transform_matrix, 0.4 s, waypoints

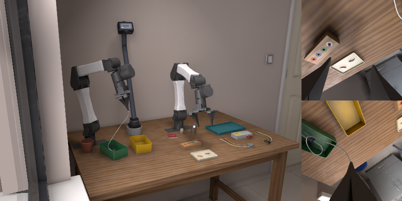R 243 -128 240, 35 17 -92, 32 90 29, 0. L 347 299 125, 36 -8 -93, 74 63 23, 75. Camera 1452 -561 608, -88 41 -24, 42 91 0
right matrix: -0.881 0.320 0.349 0.243 0.395 0.903 0.169 -0.128 -0.261 0.286 -0.922 0.240; gripper: 0.000
left matrix: -0.573 0.738 0.357 0.347 0.770 0.634 -0.076 0.299 -0.282 0.231 -0.931 0.125; gripper: 0.075

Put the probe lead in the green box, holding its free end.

right matrix: -0.881 0.320 0.349 0.243 0.395 0.903 0.169 -0.128 -0.261 0.286 -0.922 0.241
